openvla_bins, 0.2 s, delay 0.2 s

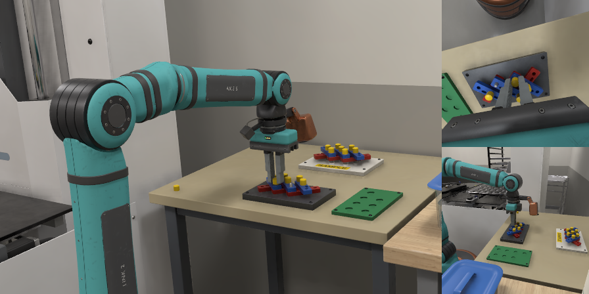R 135 75 1633, 8 96 25, -80 -9 59, 15. Camera 549, -8 -96 -25

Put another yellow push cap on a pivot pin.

129 128 128 128 128 128 69
